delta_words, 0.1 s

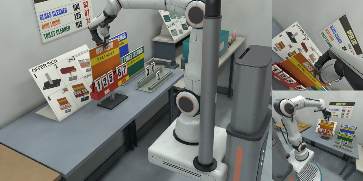R -196 454 1425, 11 94 31, -83 -8 55, 0, tips 21 56 177, 33 76 178, 9 77 178, -14 61 79, -31 59 72. Base. Camera 1626, -3 46 89, 100 7 0

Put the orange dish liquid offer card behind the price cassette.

R left 1 down 5 tipaway 0t502518494i499491497m499493497r500500500l501500500 B500500500
